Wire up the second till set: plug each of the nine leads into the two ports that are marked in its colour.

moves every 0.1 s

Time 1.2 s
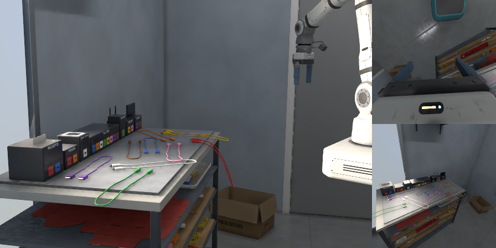C510 R626539750500600499438500422110e655444670

hold
B502500501
B506500504
B513500509
B519500516
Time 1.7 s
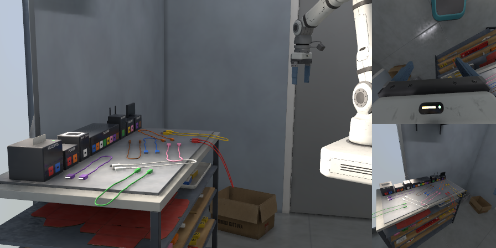C510 R623539752500600500438500422110e654444672

B526501524
B532501530
R499500500 B538501535
B543502539
B547502544
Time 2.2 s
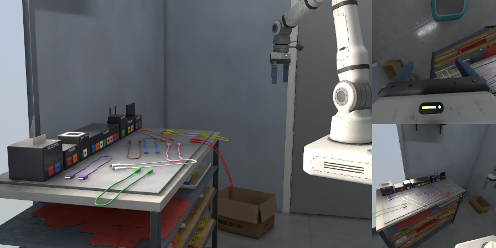C510 R600539759500600499444500417110e638444680

B551503548
B553504550
B555505552
B556505551
B556506550
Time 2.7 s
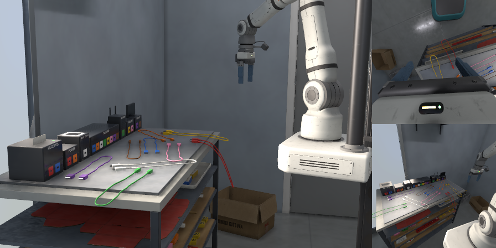C510 R562539763500600499456500410110e612444691

B556507548
B554507544
R500500499 B552507537
B548507529
B544508523
